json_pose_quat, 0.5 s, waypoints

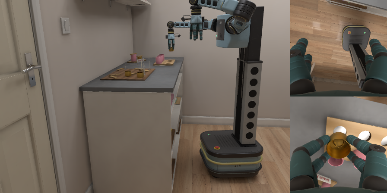R 410 -621 961, 0 0 -100, 0 100 0, 30, tips 19 -23 131, 19 22 131, -19 24 131, -19 -23 131. L 350 289 1095, 0 0 -100, 0 -100 0, 112, tips 19 66 131, 19 -66 131, -19 -66 131, -19 66 131. Base. Camera 659 1857 1171, 1 -96 -27, -100 0 -4
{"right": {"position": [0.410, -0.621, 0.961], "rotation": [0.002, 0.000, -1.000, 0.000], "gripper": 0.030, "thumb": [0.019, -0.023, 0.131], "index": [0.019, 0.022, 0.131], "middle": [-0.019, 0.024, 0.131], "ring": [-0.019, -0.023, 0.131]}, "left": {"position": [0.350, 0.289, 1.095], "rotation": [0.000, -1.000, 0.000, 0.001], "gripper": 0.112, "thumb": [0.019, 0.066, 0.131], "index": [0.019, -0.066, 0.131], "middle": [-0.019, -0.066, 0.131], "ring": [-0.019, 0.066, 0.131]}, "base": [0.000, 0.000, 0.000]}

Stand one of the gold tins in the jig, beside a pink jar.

{"right": {"position": [0.422, -0.616, 0.886], "gripper": 0.015, "thumb": [0.019, -0.019, 0.130], "index": [0.019, 0.017, 0.129], "middle": [-0.019, 0.016, 0.129], "ring": [-0.019, -0.015, 0.129]}, "left": {"rotation": [0.000, -1.000, 0.000, 0.002]}}
